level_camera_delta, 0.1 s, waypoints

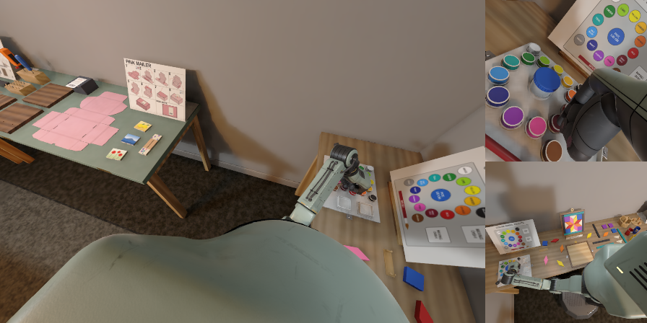R 485 727 363, 0 100 0, 98 0 -21, 0, tips 27 52 97, 24 55 148, 8 53 90, -13 48 80. Base. Camera 765, 0 82 57, 100 0 0

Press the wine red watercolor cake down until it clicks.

R498516500500500500500t500501499i499503501m500500500r500500500 B501500500
